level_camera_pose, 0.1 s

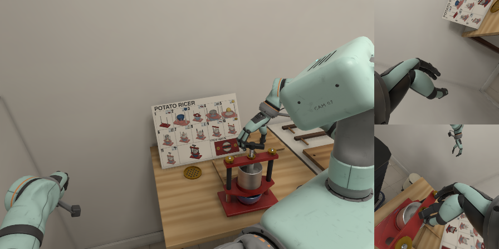R 187 479 660, 0 100 0, -97 0 -24, 51, tips 12 8 105, 17 70 105, 4 71 105. L -381 474 473, -36 90 24, 6 28 -96, 34, tips 12 -16 104, 18 -63 105, 4 -63 105. Base. Camera 745, -3 50 86, 100 7 0
R547620415500600500403500476051t500500500i500500500m500500500 L405619368464590524506528404034t500500500i500500500m500500500 B500500500

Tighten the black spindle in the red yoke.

R547620415500600500400500502050t501500500m499499500
